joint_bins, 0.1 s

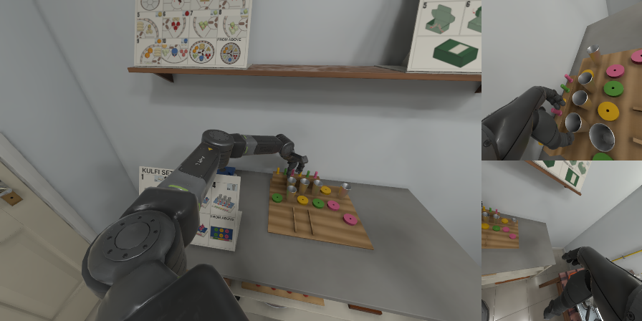R joints 126 50 -63 104 96 -115 55, 352 -234 587, 0 0 -100, 100 0 0, 96, tips 15 -12 123, 21 106 124, 4 106 125, -13 107 122, -28 104 102. L joints 85 45 -101 56 89 -38 10, 652 380 139, 1 0 -100, -100 8 -1, 55, tips 15 -12 125, 24 -82 125, 7 -82 126, -10 -40 66, -21 -39 60. Torso joints 397. Base. Head 50 35. Camera 48 68 665, 52 63 -58, 77 -64 0

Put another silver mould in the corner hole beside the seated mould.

128 128 128 128 128 128 128 255 128 128 128 128 128 128 128 128 128 128 128 128 128 128 128 126 128 128 127 128 130 128 147 128 128 128 128 128 128 128 128 128 128 128 128 128 128 128 128 128 128 128 128 128
